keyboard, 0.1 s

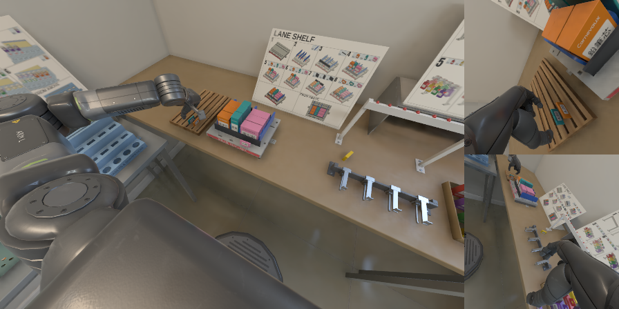R 485 290 -30, 0 100 1, -27 -1 96, 79, tips 15 0 124, 24 94 126, 6 94 125, -10 40 66, -21 39 60. L -193 426 520, -40 89 23, -50 0 -87, 32, tips 15 -15 124, 15 -79 126, 7 -44 74, -10 -40 66, -22 -39 59. Base. Head 29 52. Camera 499, -2 82 57, 100 3 0

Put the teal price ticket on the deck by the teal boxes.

-
